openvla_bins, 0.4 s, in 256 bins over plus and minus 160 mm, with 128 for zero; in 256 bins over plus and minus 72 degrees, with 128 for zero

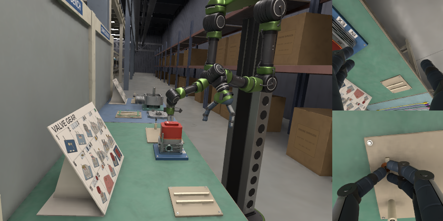R 21 110 1538, -6 98 19, 14 20 -97, 0, tips 0 -11 145, 12 7 147, -12 5 146. L 246 52 1043, -23 97 6, 83 23 -52, 111, tips 0 65 146, 12 -63 147, -12 -63 147. Base. Camera 437, 6 -98 -19

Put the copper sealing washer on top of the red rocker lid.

128 121 126 128 128 128 0 128 128 128 128 128 128 128 128 128 128 128 128 128 128 128 225 128 128 128 128 128 128 128 128 128 128 128 128
